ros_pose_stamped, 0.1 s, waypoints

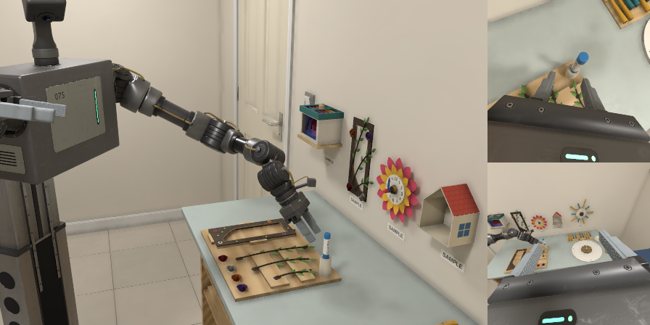R 420 -404 605, 84 51 -19, 54 -83 15, 110. L 750 219 131, 62 -4 -78, -7 -100 0, 50. Base. Camera 951 -980 770, -31 89 -33, 94 33 0
right_pose: {position: {x: 0.4201, y: -0.4044, z: 0.6048}, orientation: {x: -0.723, y: -0.266, z: -0.625, w: 0.125}}
right_gripper: {position: 0.1100}
left_pose: {position: {x: 0.7502, y: 0.2193, z: 0.1310}, orientation: {x: 0.943, y: -0.032, z: 0.330, w: 0.011}}
left_gripper: {position: 0.0497}
base: {forward: 0.0000, left: 0.0000, turn_left: 0.000}

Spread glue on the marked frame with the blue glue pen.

right_pose: {position: {x: 0.4203, y: -0.4044, z: 0.6048}, orientation: {x: -0.723, y: -0.266, z: -0.625, w: 0.125}}
left_pose: {position: {x: 0.7516, y: 0.2179, z: 0.1303}, orientation: {x: 0.943, y: -0.032, z: 0.331, w: 0.011}}
base: {forward: -0.0003, left: 0.0000, turn_left: -0.001}
